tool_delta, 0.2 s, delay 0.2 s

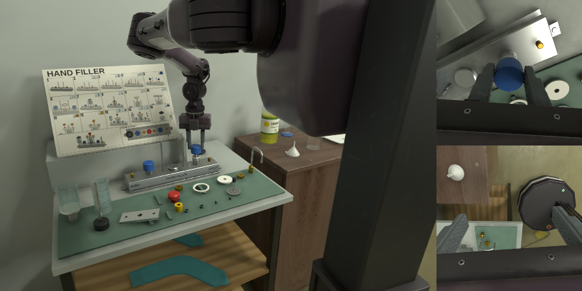R 428 169 1003, 0 100 -1, 54 -1 -84, 110. L -80 420 1002, 0 100 0, 100 0 -7, 37. Camera 531, 0 39 92, 100 -1 0

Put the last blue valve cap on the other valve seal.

R500500500 L501499502500500500494
